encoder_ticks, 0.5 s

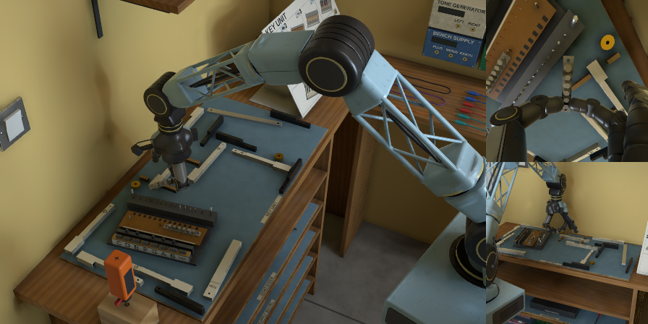R joints -24 43 -12 83 7 54 40, 804 207 72, 2 -3 -100, 88 -48 3, 7, tips 0 -17 158, 30 100 174, 0 13 160, -30 101 174. Torso joints 445. Camera -124 1021 1223, 49 -57 -67, -76 -65 0
1777,2539,1915,2992,2131,2664,2502,7,0,-17,158,30,100,174,0,13,160,-30,101,174,445

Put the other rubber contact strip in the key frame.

1634,2563,1833,2979,2200,2676,2912,0,0,-15,157,30,100,174,0,9,158,-30,101,174,445
